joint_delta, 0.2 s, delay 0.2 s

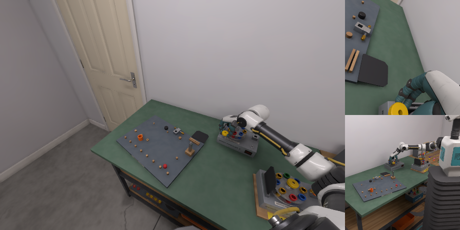R joints 0 67 98 64 -56 3, 454 -516 976, -1 -1 -100, 100 9 -1, 26, tips 15 26 124, 23 67 125, 6 67 125, -10 42 56, -22 42 51. Torso joints 409. Base. Head -22 38. Camera 74 -39 1524, 73 -29 -62, -38 -93 0

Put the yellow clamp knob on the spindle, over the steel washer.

R723463273656314104485t502520494i499490498m500491497r500502499l500500500 B500500500
